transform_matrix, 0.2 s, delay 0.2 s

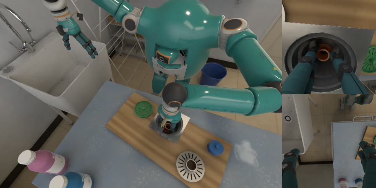R 352 -365 251, 0 0 -100, 0 100 0, 126, tips 0 -75 146, 12 74 147, -12 74 147. L 468 89 63, -2 -2 -100, -17 -98 3, 24, tips 0 9 155, 12 -33 158, -12 -32 158. Base. Camera 707 114 630, -50 -27 -82, -39 92 -7
right matrix: -1.000 0.001 0.001 0.352 0.001 1.000 0.000 -0.365 -0.001 0.000 -1.000 0.251; gripper: 0.126; thumb: 0.000 -0.075 0.146; index: 0.012 0.074 0.147; middle: -0.012 0.074 0.147
left matrix: 0.985 -0.172 -0.017 0.468 -0.173 -0.985 -0.025 0.089 -0.012 0.027 -1.000 0.063; gripper: 0.024; thumb: 0.000 0.009 0.155; index: 0.012 -0.033 0.158; middle: -0.012 -0.032 0.158
base: 0.000 0.000 0.000

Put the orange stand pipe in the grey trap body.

left matrix: 0.985 -0.173 -0.016 0.468 -0.173 -0.985 -0.025 0.089 -0.011 0.028 -1.000 0.056; gripper: 0.009; thumb: 0.000 0.005 0.154; index: 0.012 -0.031 0.158; middle: -0.012 -0.030 0.158
